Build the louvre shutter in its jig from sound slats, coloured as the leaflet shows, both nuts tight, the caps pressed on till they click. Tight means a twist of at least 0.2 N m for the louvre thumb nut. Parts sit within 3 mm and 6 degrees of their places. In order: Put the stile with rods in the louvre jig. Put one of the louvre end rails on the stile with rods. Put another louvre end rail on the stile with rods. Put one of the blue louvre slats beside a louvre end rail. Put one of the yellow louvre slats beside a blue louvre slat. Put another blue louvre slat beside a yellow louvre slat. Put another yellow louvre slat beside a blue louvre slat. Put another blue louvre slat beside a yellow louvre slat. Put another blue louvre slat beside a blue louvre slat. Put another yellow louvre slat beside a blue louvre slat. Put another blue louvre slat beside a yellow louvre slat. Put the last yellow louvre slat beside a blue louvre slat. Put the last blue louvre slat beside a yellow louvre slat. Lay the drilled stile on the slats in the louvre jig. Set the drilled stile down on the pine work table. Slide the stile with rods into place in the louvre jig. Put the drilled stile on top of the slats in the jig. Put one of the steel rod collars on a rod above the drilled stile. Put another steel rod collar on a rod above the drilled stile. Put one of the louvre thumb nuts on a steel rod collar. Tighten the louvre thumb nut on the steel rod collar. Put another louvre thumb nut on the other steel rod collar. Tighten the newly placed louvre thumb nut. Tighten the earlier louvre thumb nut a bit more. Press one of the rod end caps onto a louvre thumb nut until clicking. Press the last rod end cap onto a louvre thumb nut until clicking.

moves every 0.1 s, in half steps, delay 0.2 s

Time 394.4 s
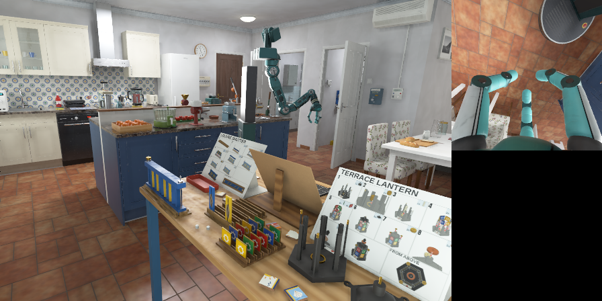C514 R691578833500600500455500589039t500473653i524514652m476514653e627555845

hold
hold
hold
B501500499
B503500497
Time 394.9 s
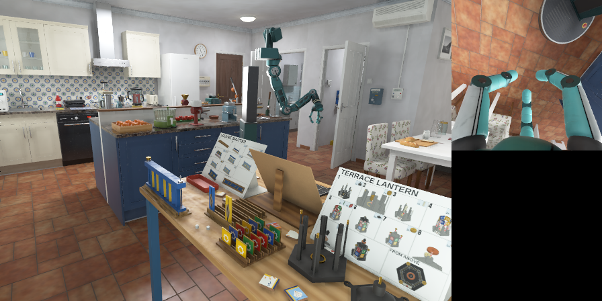C514 R692578832500600500456500590039t500473653i524514652m476514653e628555845

B506500493
B510500487
B514500482
B519500478
B522500474
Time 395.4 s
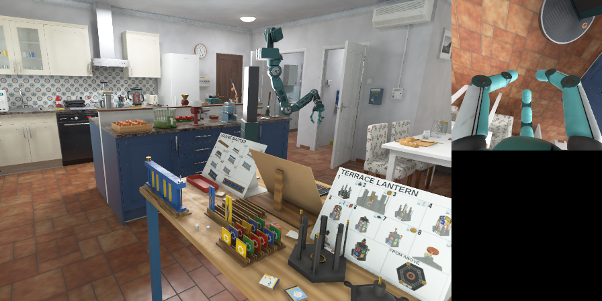C514 R696578829500600500459500591039t500473653i524514652m476514653e632555844

B526499469
R502500498 B529499463
B533499460
B536499456
B540498451
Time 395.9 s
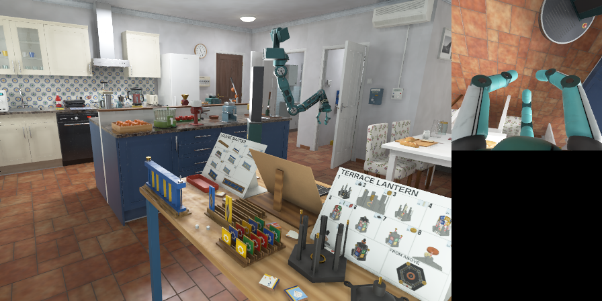C514 R707578815500600500470500595039t500473653i524514652m476514653e646555838

B543498446
R502502498 B546498444
B549497440
B551497436
B554497433
